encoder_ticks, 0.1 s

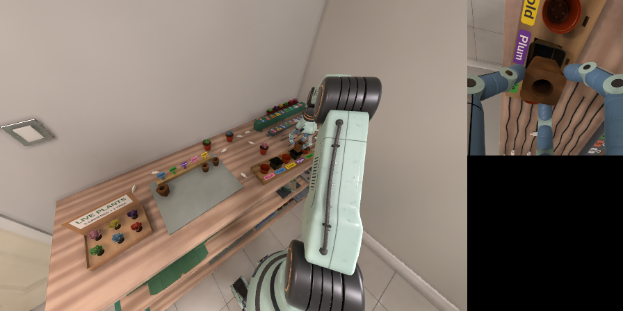R joints 52 40 75 6 61 -39, 364 -469 984, 0 0 -100, 96 -28 0, 47, tips 0 -32 146, 28 16 146, -27 16 146. Torso joints 283. Base. Head -33 46. Camera 39 166 1534, 58 -38 -72, -55 -84 0
2635,2501,2897,2122,2746,1609,47,0,-32,146,28,16,146,-27,16,146,283,0,0,2048,1669,2574

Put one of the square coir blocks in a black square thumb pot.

2632,2515,2909,2117,2717,1618,32,0,-27,145,22,13,145,-21,12,144,283,0,0,2048,1669,2574
